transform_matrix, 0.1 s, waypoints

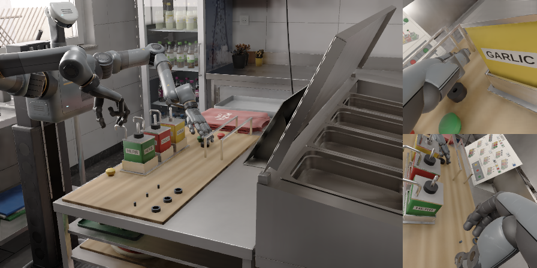R 526 -319 245, 0 0 -100, 59 81 1, 36, tips 17 21 124, 26 73 125, 6 73 125, -13 40 66. L 566 190 30, 2 -16 -99, -86 50 -9, 20, tips 58 -103 74, 34 -145 94, 6 -135 116, -20 -130 110. Base. Camera 1389 -1451 649, -41 86 -31, 90 43 -2
right matrix: -0.811 0.585 0.005 0.526 0.585 0.811 0.003 -0.319 -0.002 0.005 -1.000 0.245; gripper: 0.036; thumb: 0.017 0.021 0.124; index: 0.026 0.073 0.125; middle: 0.006 0.073 0.125; ring: -0.013 0.040 0.066
left matrix: -0.513 -0.858 0.015 0.566 -0.849 0.504 -0.159 0.190 0.129 -0.094 -0.987 0.030; gripper: 0.020; thumb: 0.058 -0.103 0.074; index: 0.034 -0.145 0.094; middle: 0.006 -0.135 0.116; ring: -0.020 -0.130 0.110
base: 0.000 0.000 0.000

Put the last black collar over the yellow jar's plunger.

right matrix: -0.811 0.585 0.005 0.526 0.585 0.811 0.003 -0.318 -0.002 0.006 -1.000 0.245; middle: 0.006 0.073 0.124
left matrix: -0.514 -0.858 0.021 0.566 -0.849 0.505 -0.159 0.190 0.126 -0.099 -0.987 0.036; index: 0.034 -0.145 0.093
